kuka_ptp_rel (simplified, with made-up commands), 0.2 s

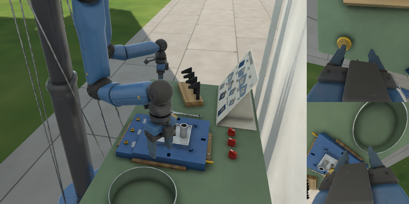R joints 48 -7 120 0 -113 8, 279 -440 180, 0 0 -100, -83 -56 0, 61. L joints 17 -7 100 1 -93 -25, 378 301 66, 0 -2 -100, -15 -99 1, 72. Torso joints 831. Base. Camera 193 -1091 768, 8 85 -52, 99 -11 -1

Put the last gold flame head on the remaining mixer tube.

R: PTP_REL {A1 0.09, A2 0.02, A3 -0.05, A4 0.03, A5 0.01, A6 -0.08}
L: PTP_REL {A1 5.22, A2 1.94, A3 -4.34, A4 -0.39, A5 2.40, A6 0.72}
